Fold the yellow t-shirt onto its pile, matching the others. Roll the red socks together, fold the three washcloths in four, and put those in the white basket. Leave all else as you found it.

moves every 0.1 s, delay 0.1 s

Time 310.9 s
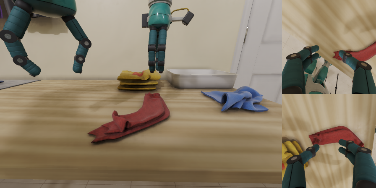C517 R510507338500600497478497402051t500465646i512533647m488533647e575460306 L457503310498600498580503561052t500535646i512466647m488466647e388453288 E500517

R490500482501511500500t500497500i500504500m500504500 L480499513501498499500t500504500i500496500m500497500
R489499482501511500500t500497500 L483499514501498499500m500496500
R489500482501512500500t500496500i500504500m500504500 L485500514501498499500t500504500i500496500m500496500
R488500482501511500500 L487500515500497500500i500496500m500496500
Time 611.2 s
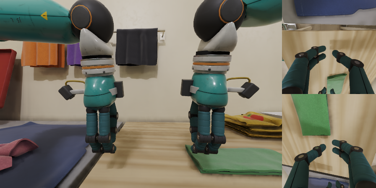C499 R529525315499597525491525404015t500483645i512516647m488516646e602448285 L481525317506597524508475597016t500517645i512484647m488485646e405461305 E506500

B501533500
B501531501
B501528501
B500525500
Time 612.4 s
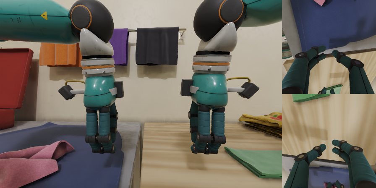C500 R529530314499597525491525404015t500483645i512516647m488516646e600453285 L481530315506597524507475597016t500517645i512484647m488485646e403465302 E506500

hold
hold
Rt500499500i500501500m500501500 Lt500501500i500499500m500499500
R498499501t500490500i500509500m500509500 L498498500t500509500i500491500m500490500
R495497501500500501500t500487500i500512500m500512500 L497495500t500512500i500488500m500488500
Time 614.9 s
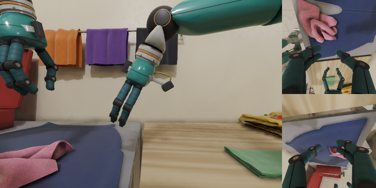C500 R485518328458589517486512402040t500471646i512528647m488528646e581459296 L437499319515598516507483598040t500529645i512472647m488472646e370454265 E506500

R479500509500500507500 L469493503499500500500
R481500509500500507500 L471495502498500500500
R484499508500499505500 L475497502
R487500506499499504500 L480498502
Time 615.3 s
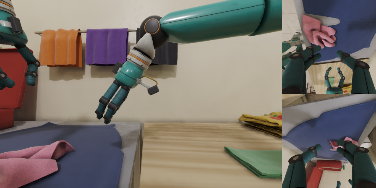C500 R476518332449585516485510402040t500471646i512528647m488528646e576464298 L423496320516598514507485599040t500529645i512472647m488472646e367454256 E506500

R491500504500500503500 L486499502500500499500
R494500502500500502500 L492500501
L496500500
R500500501
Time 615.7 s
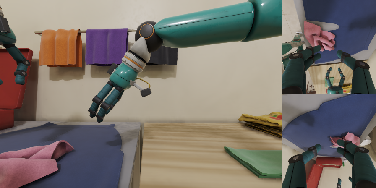C500 R471517334445582515486508401040t500471646i512528647m488528646e573466299 L417495321517598514507485599040t500529645i512472647m488472646e366453252 E506500

hold
hold
R499501499499501500500t500504500i500496500m500496500
R498502499498501500500t500504499i500497499m500497499
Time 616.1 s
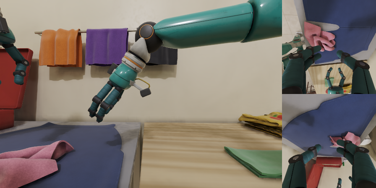C500 R471517334445582515485508401040t500471646i512528647m488528646e573466299 L416495321517598514507485599040t500529645i512472647m488472646e366453252 E506500

R497503498496502500500t500503500i500497500m500497500
R496504497494502499500t500505499i500497499m500497499
R495505496492503499500t500509498i500493499m500493499e490499502
R494506496491504499500t500502500i500499500m500499500
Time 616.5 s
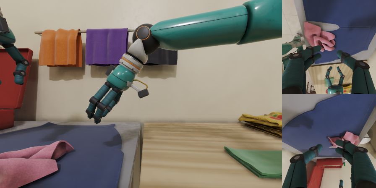C500 R469519333446584510482501402031t500476645i512524646m488524646e571467300 L416495321517598514507485599040t500529645i512472647m488472646e366453252 E506500

R493506496490505498500t500498501i500501501m500501501
R492507495489505498500
R492508495489505498500
R493508495489505498500
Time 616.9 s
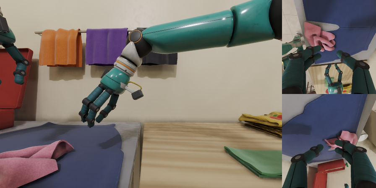C500 R466522330449586501475486404030t500476645i512523647m488523646e566468301 L416495321517598514507485599040t500529645i512472647m488472646e366453252 E506500

R493507495489504499500t500499500
R493507495489505499500
R493508495489505498500
R492508495489505498500
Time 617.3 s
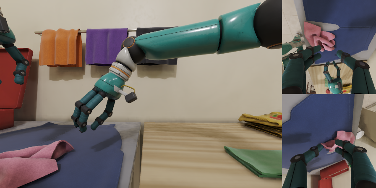C500 R463525328451586490467471410031t500475646i512524647m488524647e560471301 L416495321517598514507485599040t500529645i512472647m488472646e366453252 E506500

R492508495488505498500
R493508495488505498500
R493508495489505499500
R493508495489505499500e486506500
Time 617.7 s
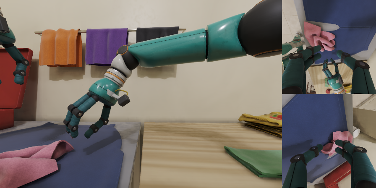C500 R460529325452585478460457419032t500475646i512524647m488524647e554475301 L416495321517598514507485599040t500529645i512472647m488472646e366453252 E506500

R493508495489505498500
R492507495489505498500
R492509494489505498500
R493508495489504499500
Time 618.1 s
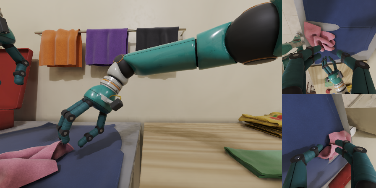C500 R456533322452581467452444433032t500475646i512524647m488524647e546480301 L416495321517598514507485599040t500529645i512472647m488472646e366453252 E506500

R494508495489504499500
R494507496490505498500
R494505497492504498500
R495505497494503499500
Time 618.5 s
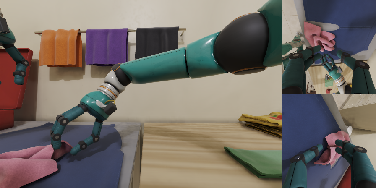C500 R454535320452577459447437444032t500475646i512524647m488524647e542483300 L416495321517598514507485599040t500529645i512472647m488472646e366453252 E506500

R497504498496502500500
R498502498497501500500
hold
hold
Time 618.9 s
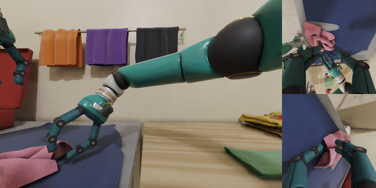C500 R452537319451575455445434449032t500475646i512524647m488524647e539485299 L416495321517598514507485599040t500529645i512472647m488472646e366453252 E506500

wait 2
R500501500
R499502500
R499503500
R498504499
R498504499
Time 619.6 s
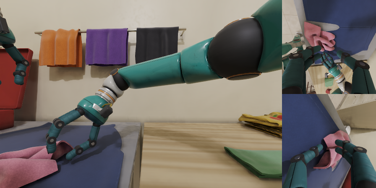C500 R452537319451575455445434449032t500475646i512524647m488524647e539486299 L416495321517598514507485599040t500529645i512472647m488472646e366453252 E506500

R498503499
R498503499
R498504499500500499500
R498504500
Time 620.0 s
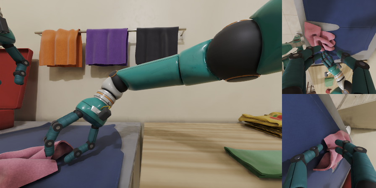C500 R451539319451575455445434449032t500475646i512524647m488524647e538487299 L416495321517598514507485599040t500529645i512472647m488472646e366453252 E506500

R498502500
R499502500
hold
hold
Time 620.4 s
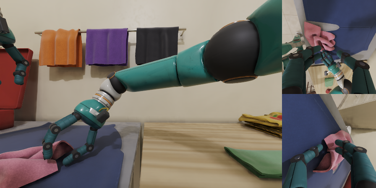C500 R451540319452575455444434449032t500475646i512524647m488524647e537487298 L416495321517598514507485599040t500529645i512472647m488472646e366453252 E506500

hold
R499500499
R499500498
R498500497
R497500497
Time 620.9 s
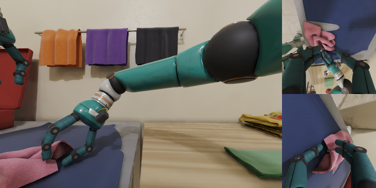C500 R450540318452575455444434449032t500475646i512524647m488524647e537487298 L416495321517598514507485599040t500529645i512472647m488472646e366453252 E506500

R496500496
R496500496
R496500496
R496500496
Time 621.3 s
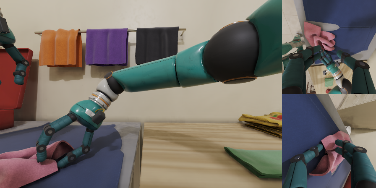C500 R449540317452575455444434449032t500475646i512524647m488524647e536487298 L416495321517598514507485599040t500529645i512472647m488472646e366453252 E506500

R496500496
R496500496
R496500496e498496500
R496500496
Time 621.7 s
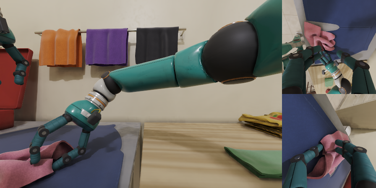C500 R447540315452575455444434449032t500475646i512524647m488524647e536488298 L416495321517598514507485599040t500529645i512472647m488472646e366453252 E506500

R496500497
R496501496
R497500497
R498500498500499500500
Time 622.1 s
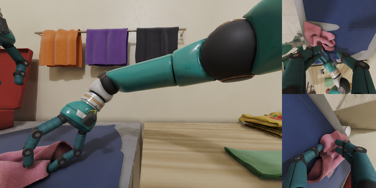C500 R445541313452575455445434449032t500475646i512524647m488524647e535487298 L416495321517598514507485599040t500529645i512472647m488472646e366453252 E506500

hold
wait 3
Rt500502500i500498500m500499500
R500500499t500506498i500495499m500496499
Rt500505500i500495500m500495500
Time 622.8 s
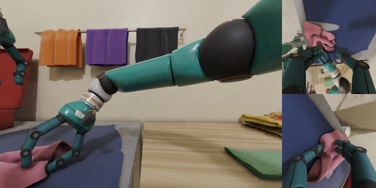C500 R445541313452575455445434449030t500476646i512523647m488523647e534487298 L416495321517598514507485599040t500529645i512472647m488472646e366453252 E506500

R501501499t500504500i500495500
R501501499t500503501i500496500m500496500
R501501499t500504500i500495500m500495500
R501500499t500505500i500495500
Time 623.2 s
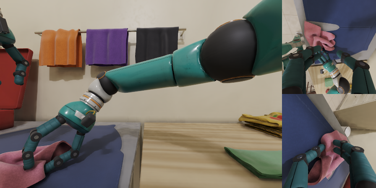C500 R445541312452575455445434449020t500481645i512517647m488518646e535487298 L416495321517598514507485599040t500529645i512472647m488472646e366453252 E506500

R500500499t500505500i500495500m500496500
R500500499t500504500i500495500m500495500
R500501498t500505500i500495500
Rt500505500i500495500m500495500
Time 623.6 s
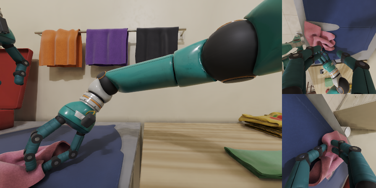C500 R445541312452575455445434449010t500486645i512512647m488513647e536487298 L416495321517598514507485599040t500529645i512472647m488472646e366453252 E506500

Rt500505500i500495500m500495500
Rt500505500i500494500m500495500
Rt500506499i500493499m500494499
Rt500502499i500492499m500494499
Ri500491498m500493499
Ri500496498m500493499
Rm500493499
